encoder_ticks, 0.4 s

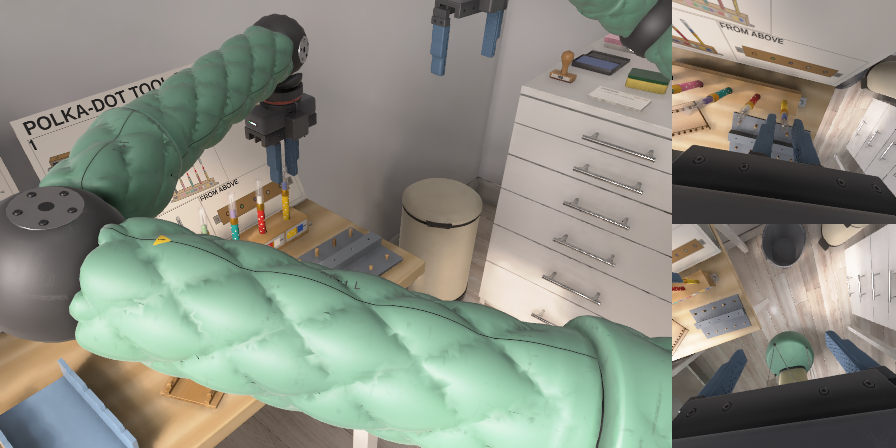R joints 93 34 -63 113 -75 116 -97, 637 -81 307, 0 0 -100, 0 -100 0, 110. L joints 103 42 -97 102 99 -90 67, 784 164 131, 0 0 -100, 12 -99 0, 23. Torso joints 443. Camera 108 635 620, 61 -53 -59, -65 -76 1
3111,2437,1337,3333,1191,3364,941,110,3217,2523,947,3207,3174,1029,2807,23,443

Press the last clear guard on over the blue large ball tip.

3111,2437,1337,3334,1192,3364,942,110,3221,2522,951,3207,3178,1023,2808,22,444
